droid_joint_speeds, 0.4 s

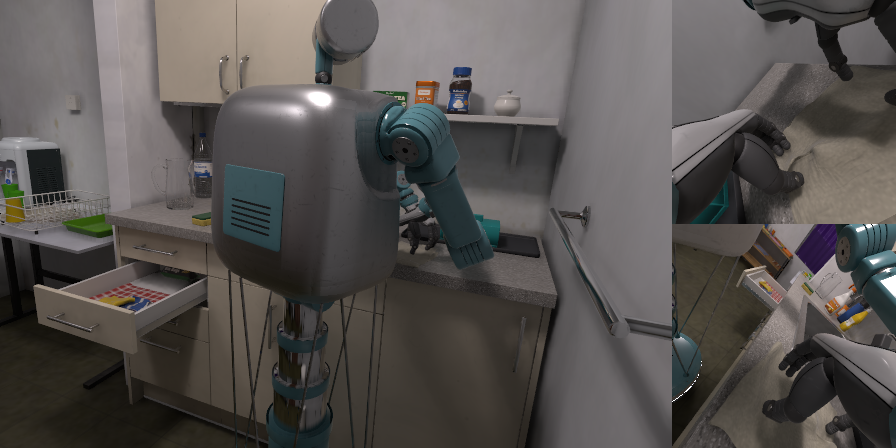R joints 36 15 -37 96 64 -89 -53, 402 -31 334, 1 3 -100, -16 99 3, 50, tips 15 15 124, 21 80 125, 4 79 125. L joints 64 3 -63 46 82 -62 -55, 545 -18 312, 0 1 -100, -12 99 1, 38, tips 15 -20 125, 21 -73 125, 4 -73 126. Torso joints 400. Base. Camera -669 -625 706, 76 61 -25, 64 -77 5

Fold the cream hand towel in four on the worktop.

[0.00, 0.00, 0.00, 0.00, 0.00, 0.00, 0.00, 0.48, 0.000, 0.000, 0.000, 0.000, 0.000, 0.000, 0.000, 0.000, 0.000, -0.02, -0.02, 0.00, -0.05, 0.00, 0.02, -0.04, 0.60, 0.000, 0.000, 0.000, 0.003, 0.002, 0.002, 0.000, 0.000, 0.000, 0.000, 0.000, 0.000, 0.000]
